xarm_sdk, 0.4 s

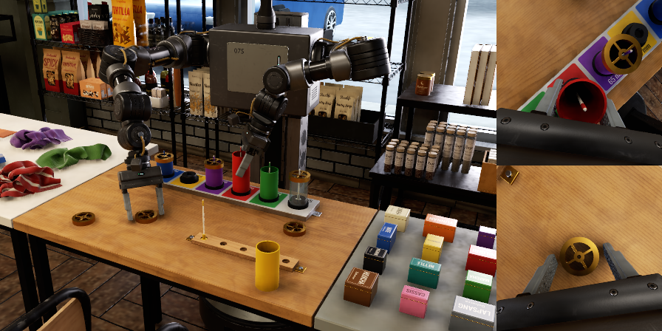R 689 -105 16, 26 26 -93, 70 -71 0, 73. L 471 77 91, 21 -37 -91, -87 -50 0, 51. Base. Camera 1736 603 669, -86 -34 -38, -37 93 1
right.set_servo_cartesian([688.6, -104.6, 16.2, -180.0, -21.9, 44.8])
right.set_gripper_position(567)
left.set_servo_cartesian([471.0, 76.8, 91.0, -179.9, -25.1, -60.2])
left.set_gripper_position(392)
base.move(0.0, 0.0, 0.0)

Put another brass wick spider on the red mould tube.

right.set_servo_cartesian([688.7, -104.4, 16.1, -180.0, -21.9, 44.8])
right.set_gripper_position(405)
left.set_servo_cartesian([471.1, 76.8, 89.9, -179.8, -25.0, -60.2])
left.set_gripper_position(508)
base.move(-0.1, 0.0, 0.0)
